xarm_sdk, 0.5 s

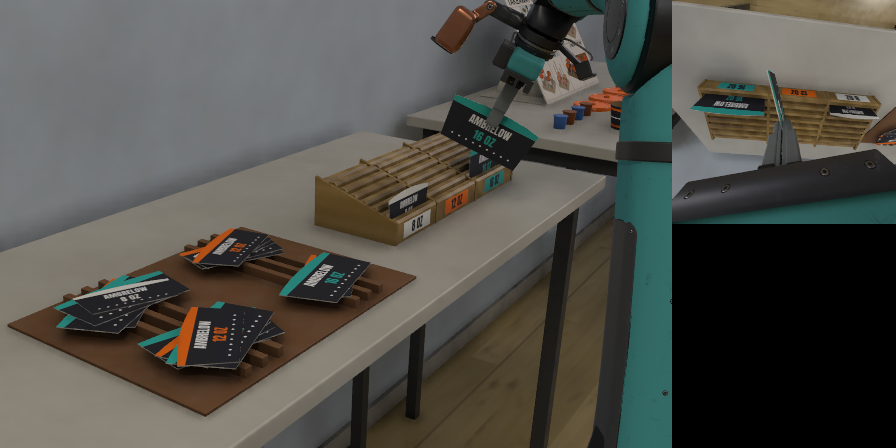R 448 -615 151, 41 -1 -91, -24 96 -12, 0. Camera 16 602 430, 48 -81 -34, -86 -51 2
arm.set_servo_cartesian([447.6, -615.5, 150.5, -172.6, 23.0, -163.1])
arm.set_gripper_position(0)

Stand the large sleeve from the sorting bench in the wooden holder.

arm.set_servo_cartesian([494.7, -686.5, 168.3, -176.8, 2.1, -119.0])
arm.set_gripper_position(4)
